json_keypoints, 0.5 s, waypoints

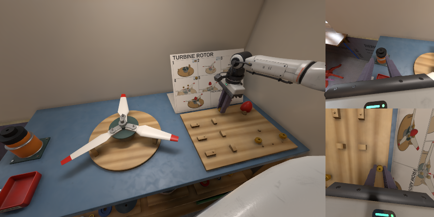R 450 -555 34, 0 0 -100, 94 -35 0, 24. L 542 304 225, 74 9 -67, 12 -99 0, 43. Base. Head -28 42. Camera 144 -39 495, 66 -35 -67, -47 -88 0
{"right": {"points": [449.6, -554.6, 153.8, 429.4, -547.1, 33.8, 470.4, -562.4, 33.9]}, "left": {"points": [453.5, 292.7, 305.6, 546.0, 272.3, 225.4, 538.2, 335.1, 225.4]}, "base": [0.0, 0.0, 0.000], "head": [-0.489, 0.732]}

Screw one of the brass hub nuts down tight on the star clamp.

{"right": {"points": [450.2, -551.3, 201.3, 441.2, -548.1, 81.2, 460.1, -554.8, 81.3]}, "left": {"points": [453.5, 292.6, 305.5, 546.0, 272.3, 225.4, 538.2, 335.0, 225.4]}, "base": [0.1, 0.0, 0.000]}
